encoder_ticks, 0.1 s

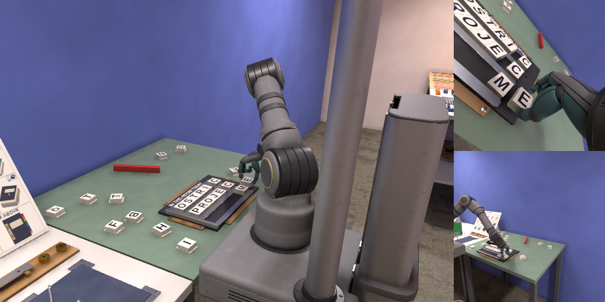R joints 47 46 -29 99 78 54 -123, 308 -385 37, 0 0 -100, 100 -1 0, 20, tips 13 16 104, 13 61 105, 6 37 55. Torso joints 550. Base. Camera -136 708 587, 41 -84 -35, -89 -45 3
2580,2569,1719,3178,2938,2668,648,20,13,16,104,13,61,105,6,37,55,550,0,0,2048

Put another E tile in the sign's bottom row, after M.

2582,2576,1731,3194,2957,2652,624,5,14,27,102,14,51,103,6,37,54,550,0,0,2048
